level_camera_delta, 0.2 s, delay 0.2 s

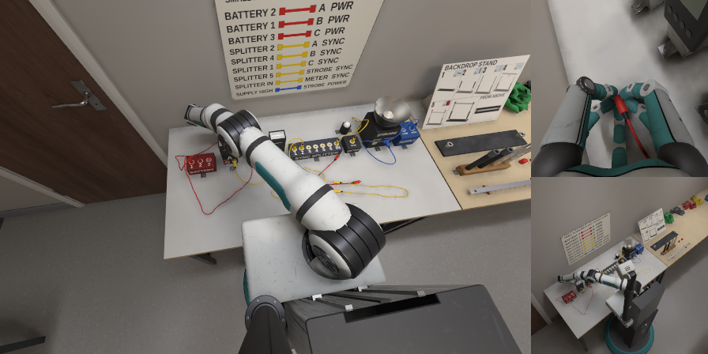R -119 869 657, 66 73 15, -71 68 -17, 16, tips 0 -18 143, 14 -5 141, 9 12 142, -9 12 141, -14 -4 142. Base. Camera 1659, 0 90 44, 100 0 0

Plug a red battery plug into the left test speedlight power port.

R498497499500500500506t500498500i503499500m502502500r498503500l497498500 B500500500
